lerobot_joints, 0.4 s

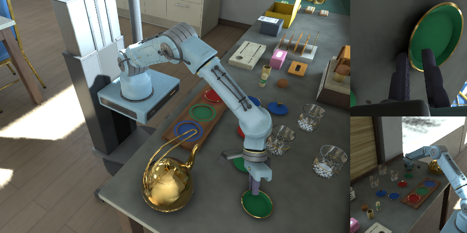R joints 25 52 15 73 -64 47 -28, 719 -276 18, 30 -45 -84, 46 -71 54, 15. Torso joints 393. Camera 721 -728 660, -38 63 -68, 85 52 1
{"j1.pos": 25.2, "j2.pos": 52.0, "j3.pos": 14.5, "j4.pos": 72.7, "j5.pos": -63.8, "j6.pos": 46.9, "j7.pos": -28.3, "grip.pos": 21, "t1.pos": 393.5}

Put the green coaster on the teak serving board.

{"j1.pos": 25.2, "j2.pos": 52.0, "j3.pos": 14.5, "j4.pos": 72.6, "j5.pos": -63.8, "j6.pos": 47.0, "j7.pos": -28.4, "grip.pos": 0, "t1.pos": 393.5}
